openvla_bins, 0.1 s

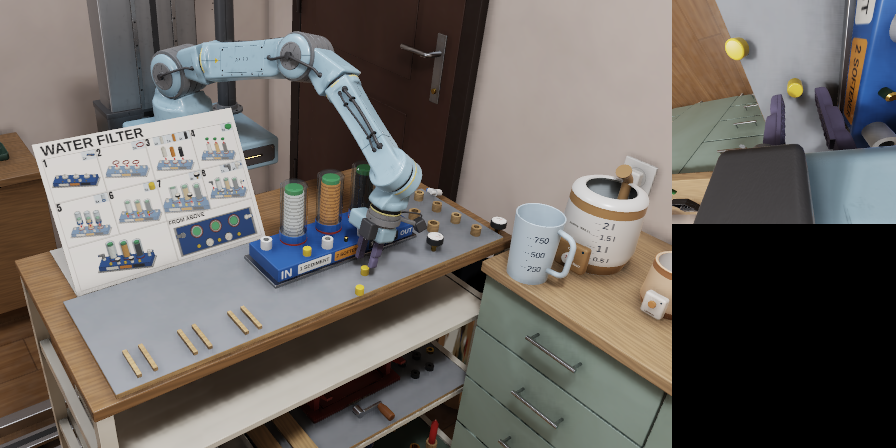R 73 75 1322, -22 89 39, -59 -44 68, 31. Base. Camera 1584, 5 -86 -51

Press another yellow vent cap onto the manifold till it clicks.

126 132 131 129 127 127 110 128 128 128
